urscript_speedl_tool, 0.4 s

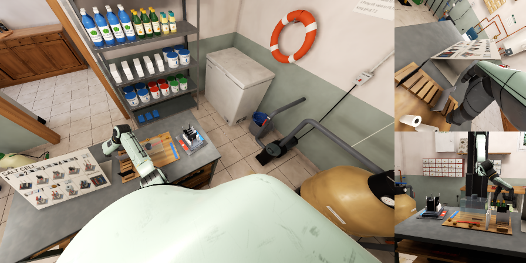R -528 799 396, -12 96 25, -90 0 -43, 64, tips 20 -1 149, 19 113 150, 8 53 90, -13 48 80. Base. Camera 940, 0 82 58, 100 0 0

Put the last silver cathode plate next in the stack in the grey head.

speedl(in_tool([0.021, -0.004, 0.080, 0.00, 0.00, 0.00]), a=5)
rq_move(126)
set_thumb([0.000, 0.008, 0.001])
set_index([0.000, -0.006, 0.001])
set_middle([-0.001, 0.000, -0.002])
set_ring([0.000, 0.000, -0.004])
set_base([0.000, 0.000, 0.000])
